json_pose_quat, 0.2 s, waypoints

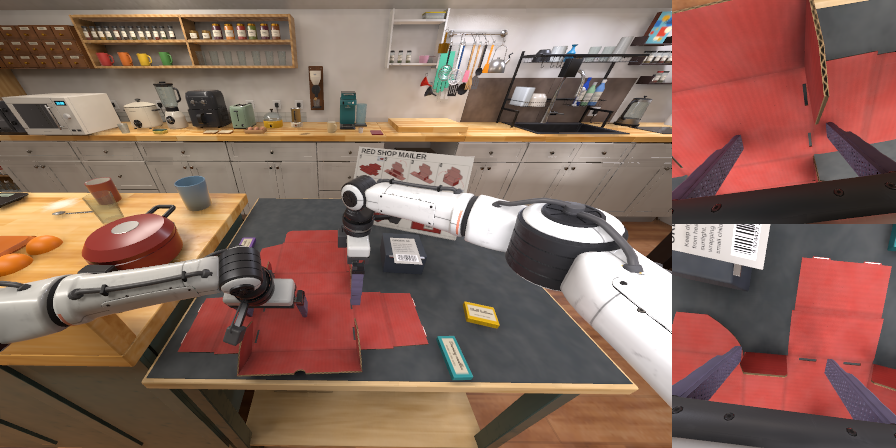R 575 -50 53, 1 0 -100, -100 2 -1, 128. L 500 147 18, 36 -1 -93, 1 100 0, 127. Base. Head 0 34. Camera 157 -1 518, 83 0 -56, 0 -100 0
{"right": {"position": [0.575, -0.050, 0.053], "rotation": [0.004, -0.699, 0.716, -0.005], "gripper": 0.128}, "left": {"position": [0.500, 0.147, 0.018], "rotation": [0.182, 0.006, 0.983, -0.001], "gripper": 0.127}, "base": [0.000, 0.000, 0.000], "head": [-0.001, 0.600]}

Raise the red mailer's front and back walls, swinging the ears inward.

{"right": {"position": [0.573, -0.050, 0.051], "rotation": [-0.001, -0.699, 0.715, -0.002]}, "left": {"position": [0.498, 0.149, 0.005], "rotation": [0.175, 0.012, 0.985, 0.000], "gripper": 0.128}}
